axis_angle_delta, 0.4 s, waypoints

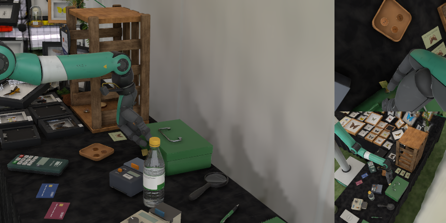R 738 -28 81, 43 -61 -66, -10 70 -71, 10, tips 22 37 153, 23 80 155, 9 55 93. Camera 176 -1200 677, 45 82 -36, 88 -47 3

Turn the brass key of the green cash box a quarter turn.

position: -0.1 0.1 -1.2; rotation: -0.50 0.53 0.69 0.7; gripper: 1.0; thumb: 0.0 0.0 0.0; index: 0.0 0.0 0.0; middle: 0.0 0.0 -0.1
